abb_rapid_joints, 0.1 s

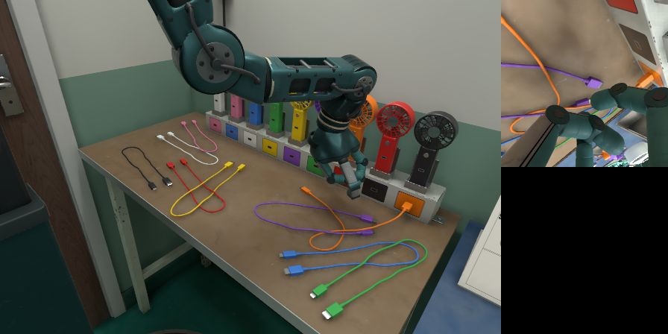R joints 26 16 71 11 -96 46, 437 -206 56, 13 -41 -90, 27 -86 43, 25, tips 0 29 106, 14 8 136, -14 8 136. Torso joints 831. Base. Camera -111 -419 439, 64 58 -50, 68 -73 1
MoveAbsJ [26.4,15.7,70.8,10.5,-96.1,46.4], vmax, fine, tool0;
g_MoveTo 24.8;
Set_thumb [0.0,29.2,106.5];
Set_index [14.2,8.2,136.5];
Set_middle [-14.4,8.3,136.3];
Set_torso [830.8];
Set_base [0.0,0.0,0.0];

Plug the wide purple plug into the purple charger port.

MoveAbsJ [27.1,17.4,64.7,10.5,-91.9,45.9], vmax, fine, tool0;
g_MoveTo 24.6;
Set_thumb [0.0,29.3,106.2];
Set_index [13.9,8.3,136.4];
Set_middle [-14.2,8.5,136.3];
